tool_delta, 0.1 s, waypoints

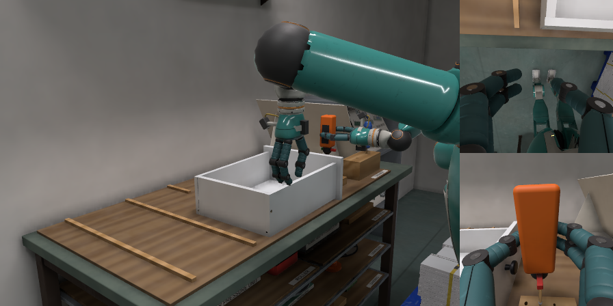R 326 282 1400, -81 1 59, 59 1 81, 35, tips 0 -24 145, 12 28 146, -12 28 146. L 137 284 939, 2 100 4, 67 -4 74, 40, tips 0 29 145, 12 -27 146, -12 -28 146. Base. Camera 480, -1 24 97, 100 3 0

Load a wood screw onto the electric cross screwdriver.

R499500500500500499486t500532485i500472490m500472490 L500500500501500501501t500500500i500501500m500501500 B501500500
